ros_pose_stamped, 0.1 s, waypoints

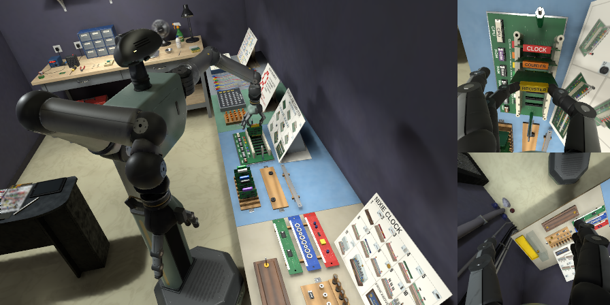R 429 -522 585, 0 0 -100, 0 100 0, 126, tips 0 -75 145, 23 74 147, 0 74 147, -23 74 147. L 235 701 137, -7 -2 -100, 88 46 -7, 44, tips 0 32 144, 23 -78 145, 0 -29 146, -23 -77 145. Base. Camera 789 -895 1188, -35 73 -59, 93 34 -13
right_pose: {position: {x: 0.4288, y: -0.5223, z: 0.5854}, orientation: {x: 0.000, y: -1.000, z: 0.000, w: 0.001}}
right_gripper: {position: 0.1261}
right_thumb: {thumb_x: 0.0000, thumb_y: -0.0753, thumb_z: 0.1451}
right_index: {index_x: 0.0230, index_y: 0.0736, index_z: 0.1467}
right_middle: {middle_x: 0.0000, middle_y: 0.0736, middle_z: 0.1467}
right_ring: {ring_x: -0.0230, ring_y: 0.0736, ring_z: 0.1467}
left_pose: {position: {x: 0.2348, y: 0.7006, z: 0.1365}, orientation: {x: -0.518, y: -0.855, z: 0.028, w: 0.025}}
left_gripper: {position: 0.0437}
left_thumb: {thumb_x: 0.0000, thumb_y: 0.0322, thumb_z: 0.1444}
left_index: {index_x: 0.0230, index_y: -0.0782, index_z: 0.1448}
left_middle: {middle_x: 0.0000, middle_y: -0.0292, middle_z: 0.1460}
left_ring: {ring_x: -0.0230, ring_y: -0.0770, ring_z: 0.1448}
base: {forward: 0.0000, left: 0.0000, turn_left: 0.000}

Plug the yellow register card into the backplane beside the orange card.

right_pose: {position: {x: 0.4290, y: -0.5220, z: 0.5854}, orientation: {x: 0.000, y: -1.000, z: -0.001, w: 0.001}}
left_pose: {position: {x: 0.2322, y: 0.6989, z: 0.1255}, orientation: {x: -0.518, y: -0.855, z: 0.006, w: 0.010}}
left_gripper: {position: 0.0286}
left_thumb: {thumb_x: 0.0000, thumb_y: 0.0132, thumb_z: 0.1393}
left_index: {index_x: 0.0230, index_y: -0.0789, index_z: 0.1445}
left_middle: {middle_x: 0.0000, middle_y: -0.0012, middle_z: 0.1361}
left_ring: {ring_x: -0.0230, ring_y: -0.0771, ring_z: 0.1447}
base: {forward: 0.0002, left: 0.0005, turn_left: 0.000}
